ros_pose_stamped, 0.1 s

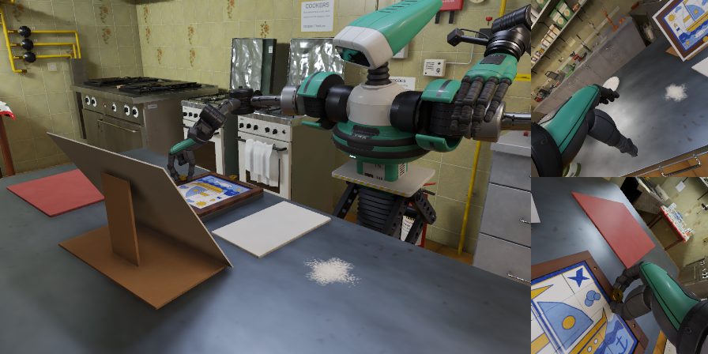R 492 -414 50, 1 -3 -100, 45 -89 3, 24, tips 14 26 125, 24 64 125, 7 65 126, -10 43 56, -22 42 51. L 379 366 307, 16 0 -99, -99 0 -16, 96, tips 15 12 123, 21 -106 124, 4 -106 125, -13 -107 122, -28 -104 102. Base. Camera 1163 598 468, -68 -65 -34, -69 72 -1
right_pose: {position: {x: 0.4920, y: -0.4139, z: 0.0496}, orientation: {x: 0.972, y: 0.233, z: 0.000, w: 0.014}}
right_gripper: {position: 0.0238}
right_thumb: {thumb_x: 0.0136, thumb_y: 0.0257, thumb_z: 0.1245}
right_index: {index_x: 0.0237, index_y: 0.0640, index_z: 0.1254}
right_middle: {middle_x: 0.0066, middle_y: 0.0649, middle_z: 0.1255}
right_ring: {ring_x: -0.0101, ring_y: 0.0429, ring_z: 0.0560}
right_little: {little_x: -0.0222, little_y: 0.0420, little_z: 0.0509}
left_pose: {position: {x: 0.3791, y: 0.3657, z: 0.3070}, orientation: {x: -0.706, y: 0.703, z: -0.055, w: 0.056}}
left_gripper: {position: 0.0960}
left_thumb: {thumb_x: 0.0150, thumb_y: 0.0120, thumb_z: 0.1231}
left_index: {index_x: 0.0211, index_y: -0.1057, index_z: 0.1242}
left_middle: {middle_x: 0.0040, middle_y: -0.1062, middle_z: 0.1253}
left_ring: {ring_x: -0.0125, ring_y: -0.1069, ring_z: 0.1215}
left_little: {little_x: -0.0281, little_y: -0.1044, little_z: 0.1022}
base: {forward: 0.0000, left: 0.0000, turn_left: 0.000}

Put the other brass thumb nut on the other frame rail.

right_pose: {position: {x: 0.4914, y: -0.4146, z: 0.0504}, orientation: {x: 0.888, y: 0.459, z: 0.006, w: 0.010}}
right_gripper: {position: 0.0357}
right_thumb: {thumb_x: 0.0141, thumb_y: 0.0212, thumb_z: 0.1246}
right_index: {index_x: 0.0238, index_y: 0.0706, index_z: 0.1253}
right_middle: {middle_x: 0.0066, middle_y: 0.0721, middle_z: 0.1255}
right_ring: {ring_x: -0.0101, ring_y: 0.0424, ring_z: 0.0595}
right_little: {little_x: -0.0217, little_y: 0.0410, little_z: 0.0549}
left_pose: {position: {x: 0.3793, y: 0.3659, z: 0.3069}, orientation: {x: -0.706, y: 0.703, z: -0.055, w: 0.056}}
